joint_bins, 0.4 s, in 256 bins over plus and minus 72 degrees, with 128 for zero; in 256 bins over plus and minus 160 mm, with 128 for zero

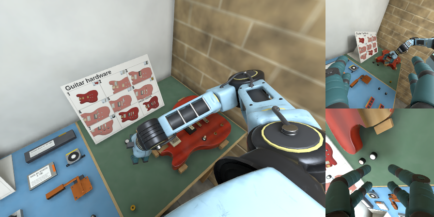R joints 62 56 -94 133 -142 71 108, 387 -129 107, 38 13 -92, -86 41 -30, 30, tips 18 -23 131, 19 23 131, -19 23 131, -19 -23 131. L joints -26 46 50 106 -43 92 -136, 352 363 359, 36 -92 -14, -85 -38 37, 112, tips 19 66 131, 19 -66 131, -19 -66 131, -19 66 131. Torso joints 829. Base. Head -38 49. Camera 114 -47 664, 52 -40 -75, -61 -79 0

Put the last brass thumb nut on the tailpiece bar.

130 109 124 131 148 139 112 68 128 128 128 128 128 128 128 128 128 128 128 128 128 128 128 128 128 128 128 255 128 128 128 128 128 128 128 128 128 128 128 128 128 128 128 128 128 128
